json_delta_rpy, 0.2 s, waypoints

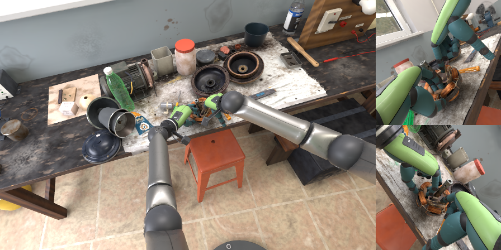R 663 -9 69, 7 -18 -98, 94 35 0, 72, tips 15 -12 123, 16 106 123, 6 44 74, -10 40 66, -22 39 59. L 700 68 34, 28 -51 -81, -65 53 -55, 21, tips 15 -30 124, 25 -64 125, 6 -68 125, -10 -42 56, -22 -42 51. Camera 161 197 779, 56 -10 -82, -25 -97 -5

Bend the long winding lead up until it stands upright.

{"right": {"position": {"x": -1.2, "y": 1.9, "z": 5.0}, "rotation": {"roll": 0.0, "pitch": 0.0, "yaw": -0.1}, "grip": 0.74, "thumb": {"thumb_x": -0.2, "thumb_y": 0.3, "thumb_z": 0.1}, "index": {"index_x": -0.8, "index_y": -2.7, "index_z": 0.9}, "middle": {"middle_x": -0.1, "middle_y": -0.3, "middle_z": 0.5}, "ring": {"ring_x": 0.0, "ring_y": 0.2, "ring_z": 0.1}, "little": {"little_x": 0.3, "little_y": -0.2, "little_z": 0.6}}, "left": {"position": {"x": 0.7, "y": 0.0, "z": 0.1}, "rotation": {"roll": -0.2, "pitch": 0.0, "yaw": 0.2}, "grip": 0.07, "thumb": {"thumb_x": 5.1, "thumb_y": -35.1, "thumb_z": -16.2}, "index": {"index_x": -3.5, "index_y": 18.8, "index_z": -7.1}, "middle": {"middle_x": -1.0, "middle_y": 17.7, "middle_z": -7.1}, "ring": {"ring_x": 0.2, "ring_y": 0.1, "ring_z": 0.2}, "little": {"little_x": 0.4, "little_y": 0.0, "little_z": -0.1}}}
